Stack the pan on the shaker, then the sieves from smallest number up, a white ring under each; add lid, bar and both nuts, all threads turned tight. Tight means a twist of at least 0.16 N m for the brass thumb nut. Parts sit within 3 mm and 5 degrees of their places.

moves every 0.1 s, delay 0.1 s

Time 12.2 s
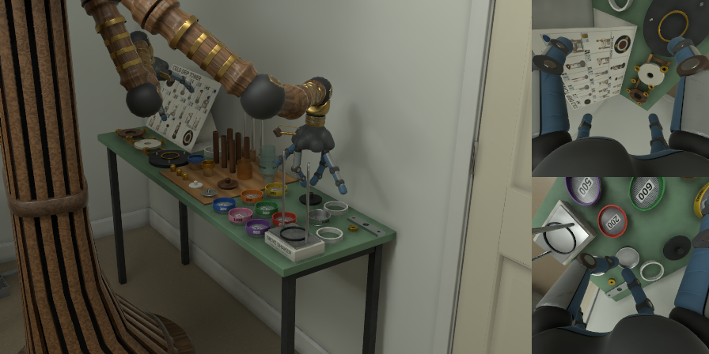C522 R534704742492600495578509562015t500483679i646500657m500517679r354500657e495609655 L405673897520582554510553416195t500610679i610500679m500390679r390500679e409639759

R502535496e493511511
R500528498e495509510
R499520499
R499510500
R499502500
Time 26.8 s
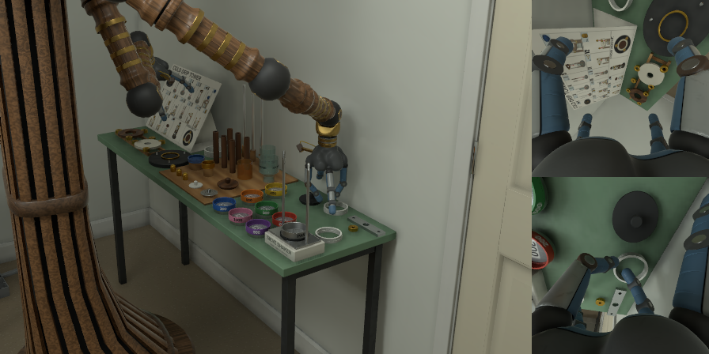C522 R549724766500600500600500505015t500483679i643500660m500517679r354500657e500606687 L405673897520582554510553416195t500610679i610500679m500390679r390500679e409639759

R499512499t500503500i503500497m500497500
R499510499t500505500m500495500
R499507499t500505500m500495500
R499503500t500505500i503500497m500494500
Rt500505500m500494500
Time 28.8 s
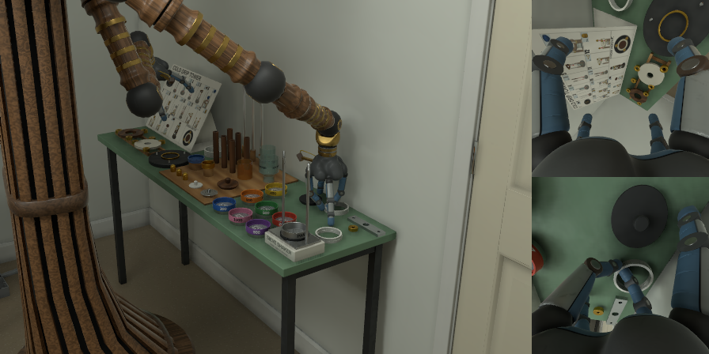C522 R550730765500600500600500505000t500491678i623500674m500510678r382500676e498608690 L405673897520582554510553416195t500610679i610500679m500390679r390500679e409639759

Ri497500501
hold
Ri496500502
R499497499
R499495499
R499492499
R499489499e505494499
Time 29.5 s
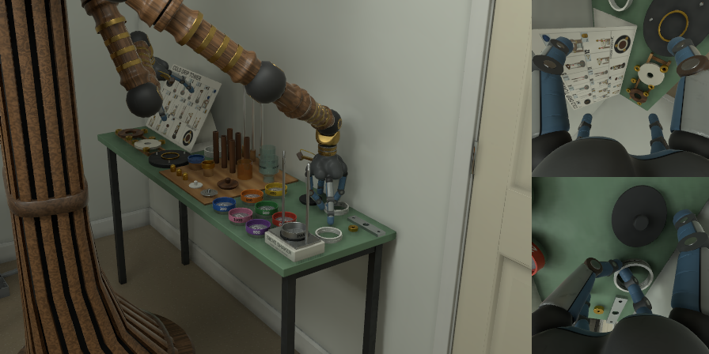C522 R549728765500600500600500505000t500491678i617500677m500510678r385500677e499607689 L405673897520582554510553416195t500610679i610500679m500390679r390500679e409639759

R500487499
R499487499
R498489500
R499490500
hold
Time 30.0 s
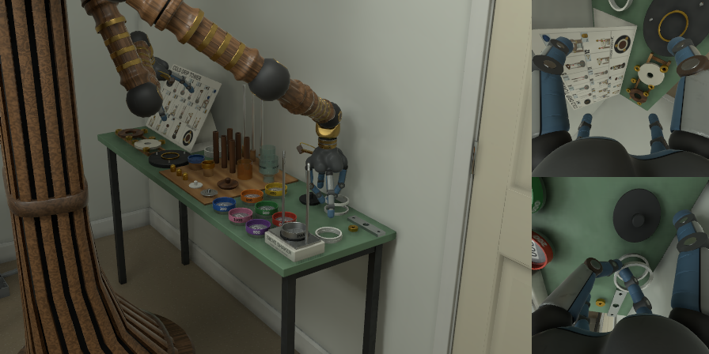C522 R549722765500600500600500506000t500491678i617500677m500510678r385500677e501604686 L405673897520582554510553416195t500610679i610500679m500390679r390500679e409638759

R500497499
Ri499500500m500482489
hold
hold
R494489500
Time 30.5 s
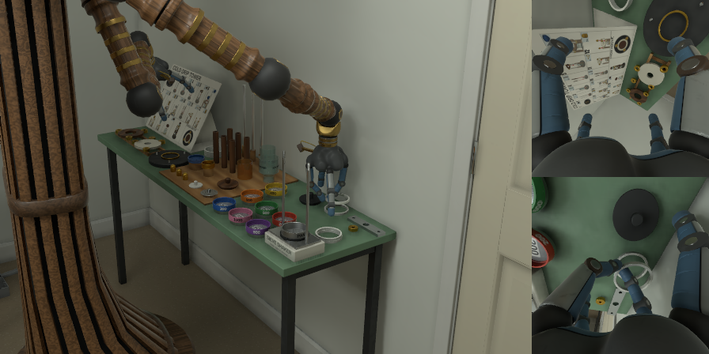C522 R550722765500600500600500505000t500491678i616500677m500510678r385500677e501604685 L405673897520582554510553416195t500610679i610500679m500390679r390500679e409638759

R488479500
R478477500e505495482
R467481499e503498481
R458486498500501500500e499502480
R451490497e496506481
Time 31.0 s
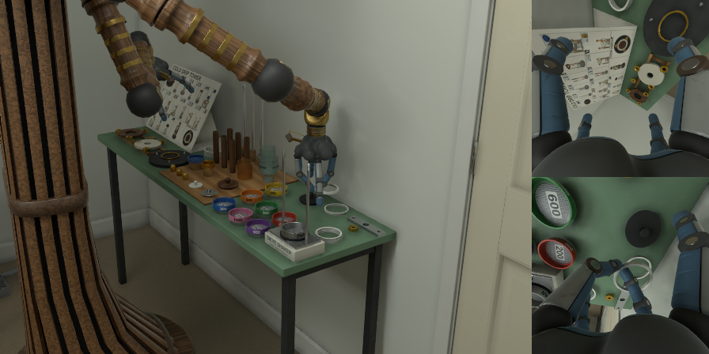C522 R536712765501600500600499505000t500491678i616500677m500510678r385500677e502603674 L405673897520582554510553416195t500610679i610500679m500390679r390500679e409639759

R448494495500500500500e493508481
R448495491500499499500e492509481
R449496485e492508478
R451497480499498500500e492507476
R455498473499496500500e491505472
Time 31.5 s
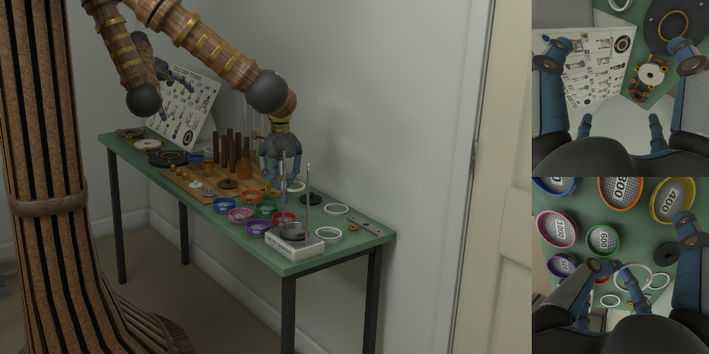C522 R508709759503600500600497506000t500491678i616500677m500510678r385500677e498607660 L405673897520582554510553416195t500610679i610500679m500390679r390500679e409639759

R460498466500495499500e491501467
R466498460500494499500e493497463
R471499456499493499500e494493461
R477500452499492499500e494488460
R482500450499492500500e494483459
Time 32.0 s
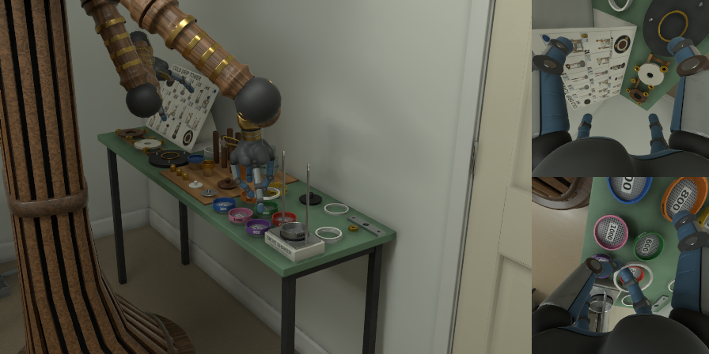C522 R490708738506600501598494519000t500491678i616500677m500510678r385500677e493605638 L405673897520582554510553416195t500610679i610500679m500390679r390500679e409639759

R487500449500491500500e495479458
R491500448500490499500e495475459
R497500447499490499500e495472461
R504500448499490499500e497467464
R512501454500489500500
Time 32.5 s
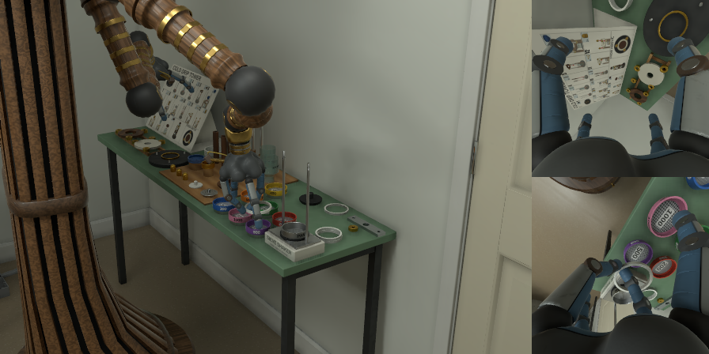C522 R486709709508600503593491536000t500491678i616500677m500510678r385500677e489591615 L405673896520582554510553416195t500610679i610500679m500390679r390500679e409639759

R520501461500489500500
R529501470500490499500
R536502479500491499500e500484490
R538503489500492500500e502492498
R537504498500494500500e503501504
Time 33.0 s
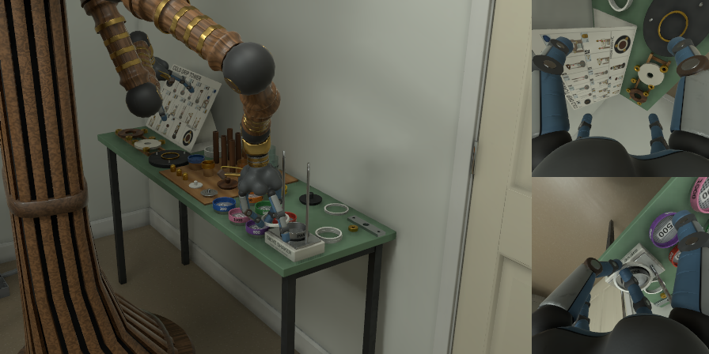C522 R503710694508600505584490553000t500491678i616500677m500510678r385500677e489578607 L405673896520582554510553416195t500610679i610500679m500390679r390500679e409639759

R529505505e499511506
R520505508500498499500e500512508
R510502505
R501500503
hold
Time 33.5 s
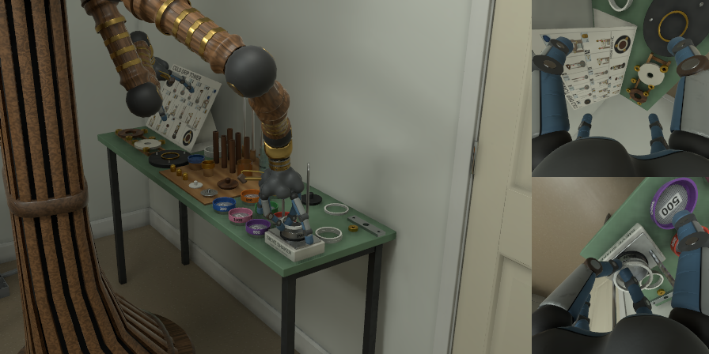C522 R513712696508600506582490556000t500491678i616500677m500510678r385500677e489581610 L405673897520582554510553416195t500610679i610500679m500390679r390500679e409638759

hold
R499499500
hold
hold
R499503500
R499507500
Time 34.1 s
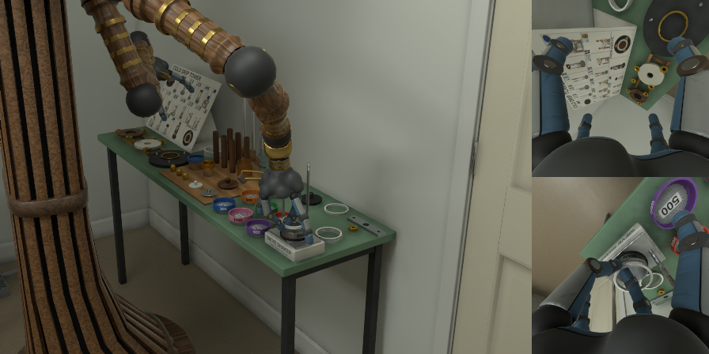C522 R513713696508600506582490556000t500491678i616500677m500510678r385500677e489582610 L405673897520582554510553416195t500610679i610500679m500390679r390500679e409638759

R499507501
R499505501500499500500
hold
R499500500
hold
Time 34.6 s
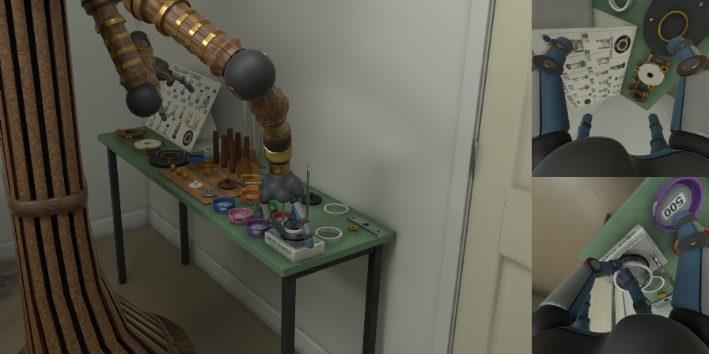C522 R513716696508600506582490557000t500491678i616500677m500510678r385500677e489583610 L405673897520582554510553416195t500610679i610500679m500390679r390500679e409638759

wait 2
Rt500505497m500490495
R499501500t500501500m500499500
Rt500499500m500501500
Rt500498500m500501500
Rt500498499m500502499
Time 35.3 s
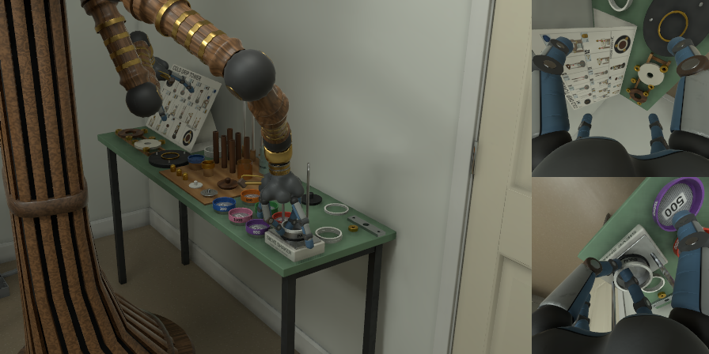C522 R513716696508600506582490557003t500489678i616500677m500512679r385500677e489584611 L405673896520582554510553416195t500610679i610500679m500390679r390500679e409638759

R499499501t500497499i502500499m500502499r498500499
R499495501t500494500i514500493m500506499r487500494
R499492501i517500491m500505500r479500489
R499489500i517500490r483500490
R497487499t500499501i515500490m500502501r484500489
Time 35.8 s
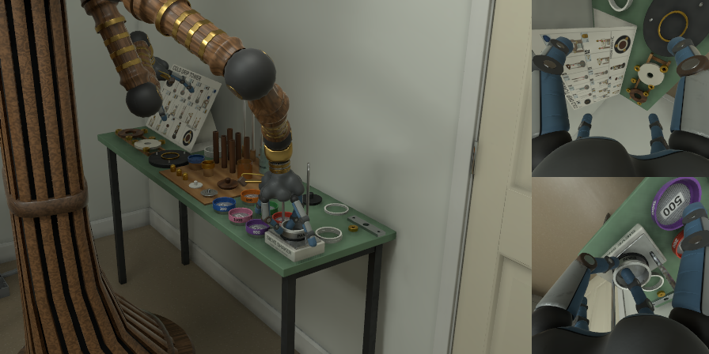C522 R513713696508600506582490557014t500483678i633500668m500517678r367500668e489582610 L405673897520582554510553416195t500610679i610500679m500390679r390500679e409638759

R488486496499501500500i512500491r489500491
R478486494499503500500i508500493r492500493
R469487499500507500500r497500497e489503489
R465490506500510501500
R465493515499514501500i502500498
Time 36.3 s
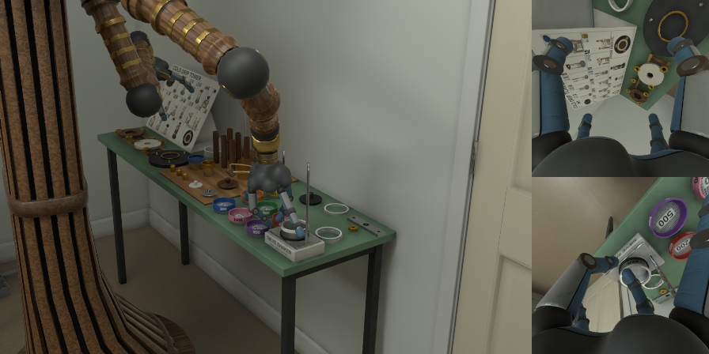C522 R501707696508600504587491549015t500483679i645500659m500518679r359500662e484583604 L405673896520582554510553416195t500610679i610500679m500390679r390500679e409639759

R468495522499517501500i501500499
R474497528499517502500r495500496
R481498531499517502500
R489499534499517502500r497500497
R496500535500518502500e499530528
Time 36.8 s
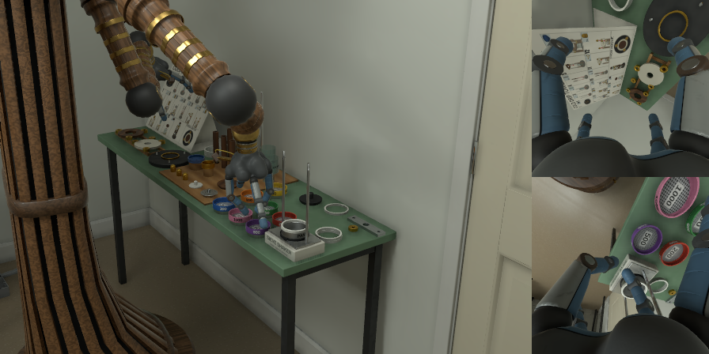C522 R489705711505600501598495518015t500483679i646500658m500518679r354500658e479601613 L405673897520582554510553416195t500610679i610500679m500390679r390500679e409639759

R503501535500518502500
R509501535500517502500
R515502535500517502500
R521503535500517501500
R524506532501516501500
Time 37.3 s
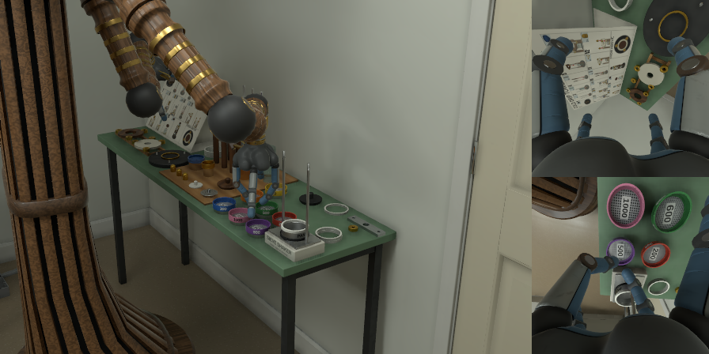C522 R496707730501600499599499483015t500483679i646500658m500518679r354500658e479615630 L405673897520582554510553416195t500610679i610500679m500390679r390500679e409639759

R525509528501515500500e502514531
R521514522501512499500e502510526
R516518515501509499500
R510521508501505499500
R505519503
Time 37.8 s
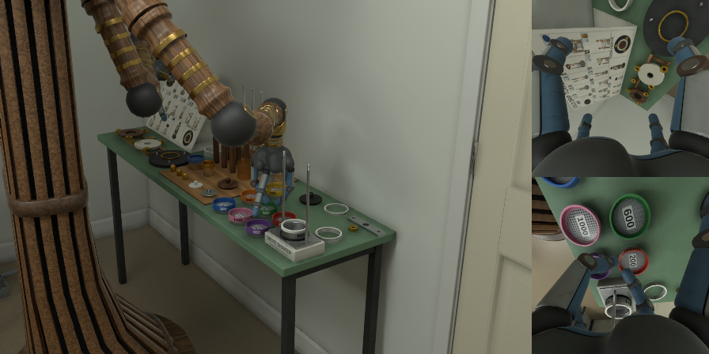C522 R507715741499600499593501463015t500483679i646500658m500518679r354500658e479622643 L405673897520582554510553416195t500610679i610500679m500390679r390500679e409638759

R501511501
hold
hold
hold
hold
R500506500
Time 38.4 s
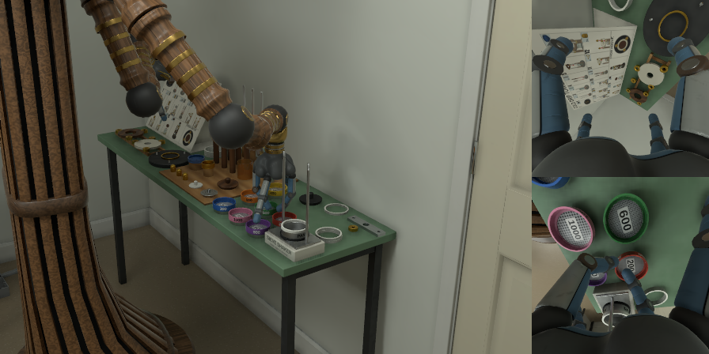C522 R507718741500600500593500464015t500483679i646500658m500518679r354500658e478623644 L405673897520582554510553416195t500610679i610500679m500390679r390500679e409638759

R500513501500501500500
R499514501
R499512501t500503500m500497500
R499510500t500505500m500495500e502501505
R499507500t500505500m500495500
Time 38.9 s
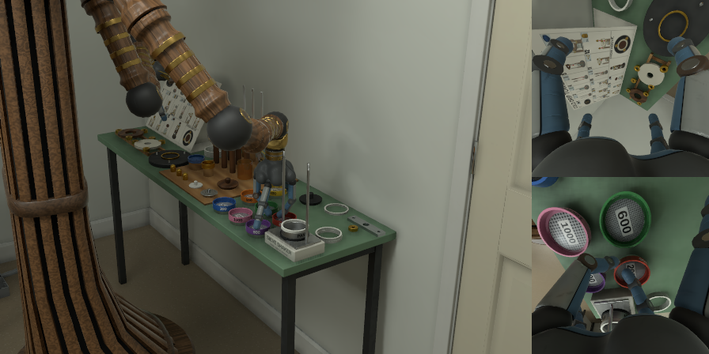C522 R507725741500600500593500463013t500484679i646500658m500517679r354500657e477624647 L405673897520582554510553416195t500610679i610500679m500390679r390500679e409639759

R499503500t500505500m500495500
Rt500501499m500495500
Rt500500499m500496500
Rm500495500
Rt500507497i498500501m500496497r502500502
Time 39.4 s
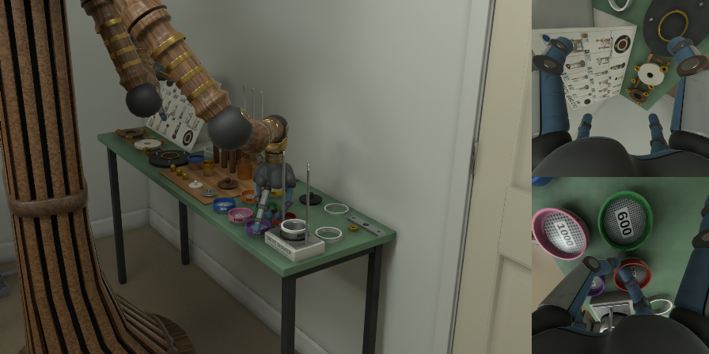C522 R507726741500600500593500463002t500487679i646500658m500508678r354500657e477624647 L405673897520582554510553416195t500610679i610500679m500390679r390500679e409639759

Rt500512495i493500506m500490493r507500506
Rt500515492i492500506m500486489r508500506
Rt500512493i492500506r508500506
Ri492500506m500484490r508500506
Ri492500505r508500505
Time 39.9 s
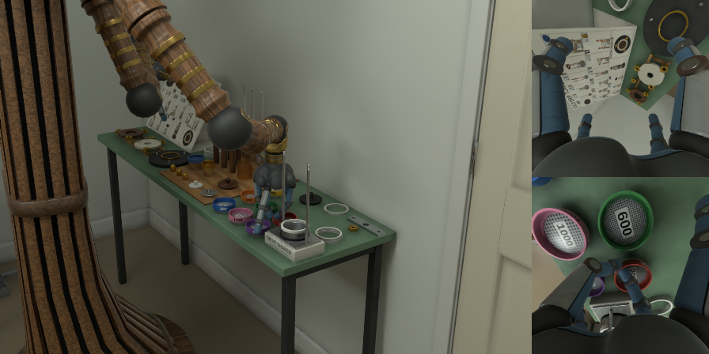C522 R507726741500600500593500463000t500490678i637500665m500507677r363500665e477625647 L405673897520582554510553416195t500610679i610500679m500390679r390500679e409639759

Ri492500505m500485491r508500505
Ri492500505r508500505
Ri492500504r508500505
Ri492500504r509500505
Ri493500504r509500504
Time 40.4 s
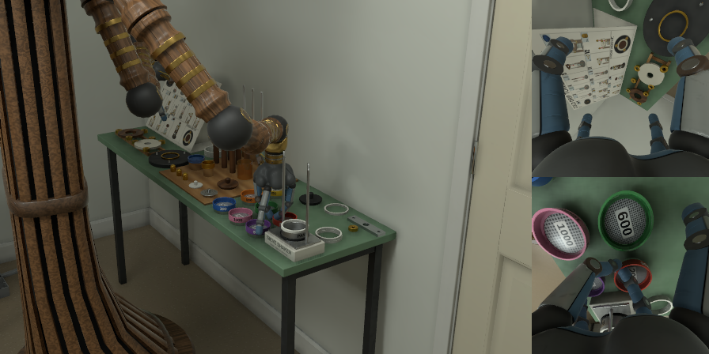C522 R507726741500600500593500463000t500490678i624500672m500507677r376500673e477625647 L405673897520582554510553416195t500610679i610500679m500390679r390500679e409639759

hold
Ri495500503r505500502
hold
hold
hold
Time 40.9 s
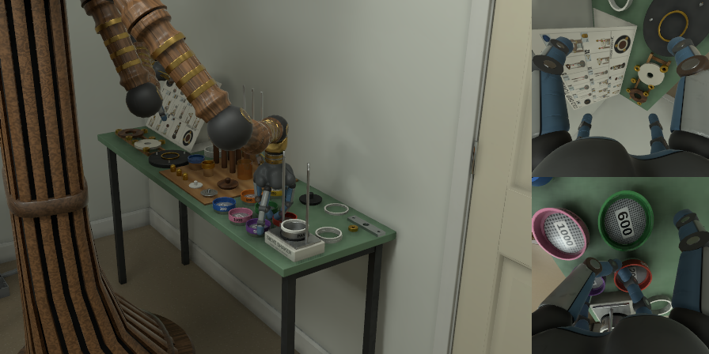C522 R507726741500600500593500463000t500490678i616500677m500507677r384500676e477624647 L405673897520582554510553416195t500610679i610500679m500390679r390500679e409639759

R499497500
R499494500
R500491500
R500488500m500484490
R499485500
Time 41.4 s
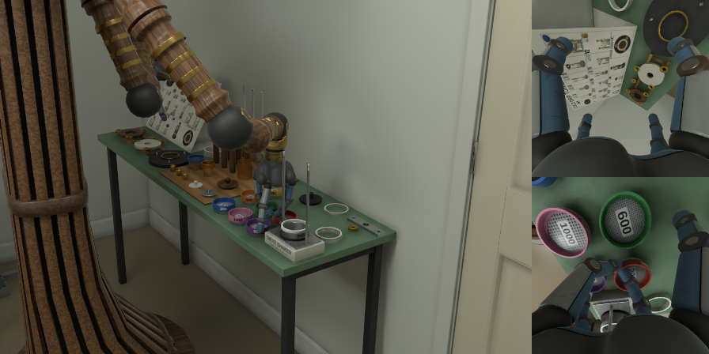C522 R507723741500600500593500463000t500491678i616500677m500508677r384500677e477624646 L405673897520582554510553416195t500610679i610500679m500390679r390500679e409639759

R499484500
R499485500
R499488500
R499493500
hold
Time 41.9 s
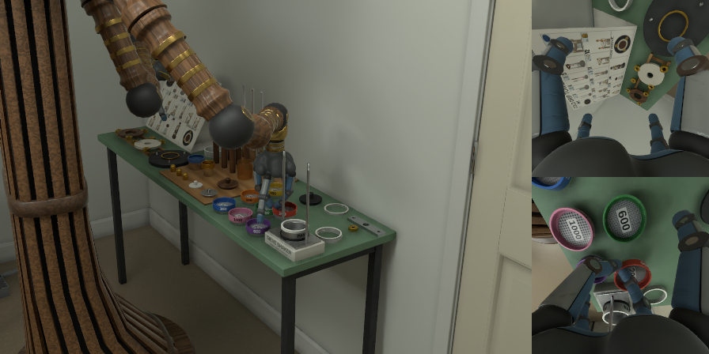C522 R507716741500600500593500463000t500491678i616500677m500507677r384500677e478623644 L405673897520582554510553416195t500610679i610500679m500390679r390500679e409639759

hold
hold
hold
R498488498500499500500e505494497
R495477496500497500500e507490492
R489475490500495499500e505490486
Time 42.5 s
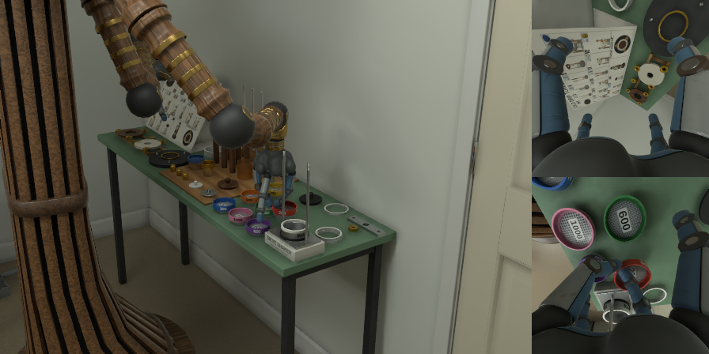C522 R507713741500600500593500464000t500491678i616500677m500507677r384500677e480620642 L405673897520582554510553416195t500610679i610500679m500390679r390500679e409638759

R481479485499492499500
R475483477499487499500
R471488472499484499500
R472492468499483499500e500480468
R475494465499482499500e502476468
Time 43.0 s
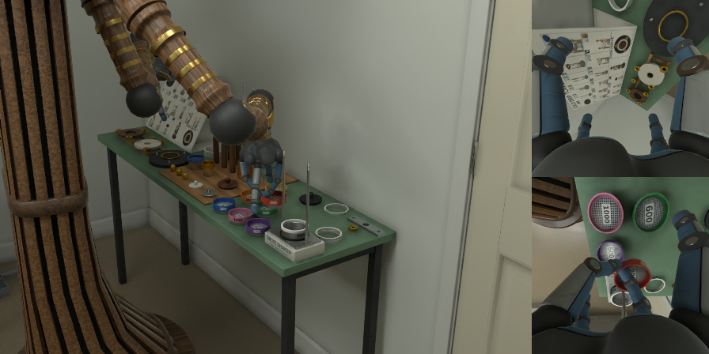C522 R495704730503600500599497485000t500491678i616500677m499507677r385500677e479613627 L405673897520582554510553416195t500610679i610500679m500390679r390500679e409639759

R481495463499482499500e502474467
R487496462500482499500e501472468
R495497462500482499500e502468469
R502498463500482498500e504465472
R511498465500482498500e506464476
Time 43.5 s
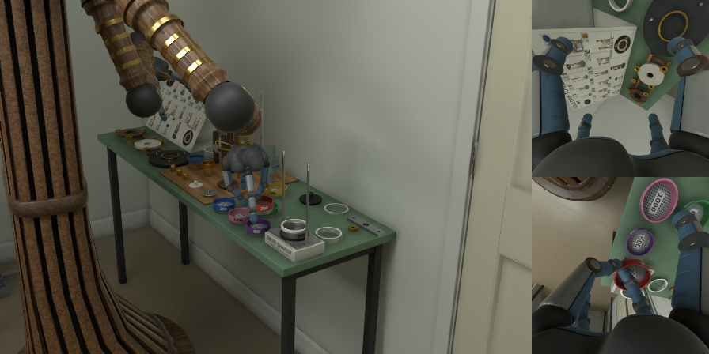C522 R488702709506600501598493520000t500491678i616500677m499507677r385500677e479596608 L405673897520582554510553416195t500610679i610500679m500390679r390500679e409639759

R519498468500483499500
R527499473500483499500
R533501479500484499500
R535503489500487499500
R534504499500491499500t500510494m501483489e518485511
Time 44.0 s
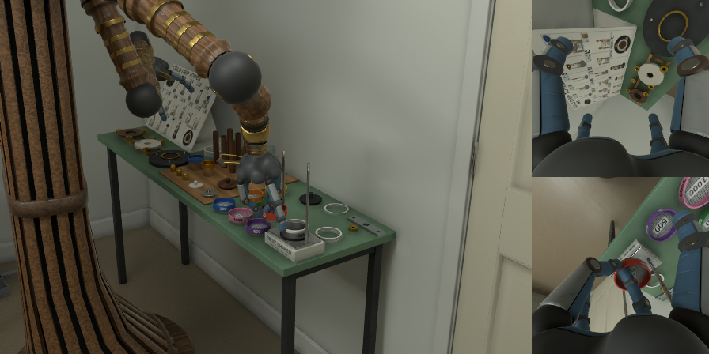C522 R502702694508600504586491550000t500491678i616500677m499507677r385500677e484579602 L405673896520582554510553416195t500610679i610500679m500390679r390500679e409639759

R528505506500495500500e517493515
R520505509500498500500e512500514
R509503506e506502508
hold
hold
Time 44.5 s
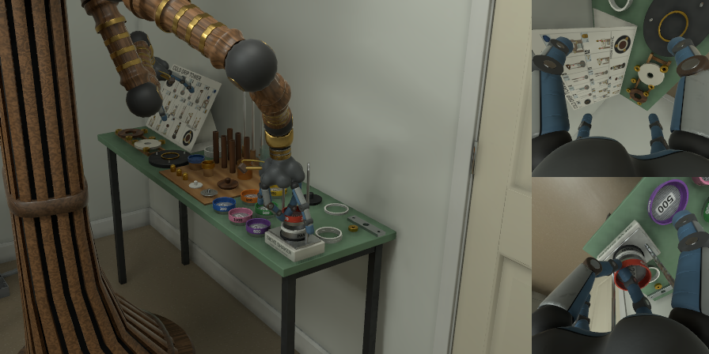C522 R514705696507600505582491556000t500491678i616500677m500507677r385500677e490578607 L405673897520582554510553416195t500610679i610500679m500390679r390500679e409638759

hold
hold
R499499501
hold
hold
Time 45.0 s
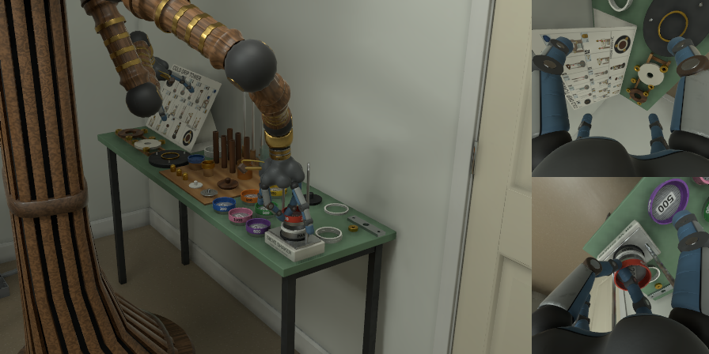C522 R513705696508600505582491556000t500491678i616500677m500507677r385500677e490578607 L405673897520582554510553416195t500610679i610500679m500390679r390500679e409638759

hold
R499504501
R499509501501499499500
R499511501
R499510500
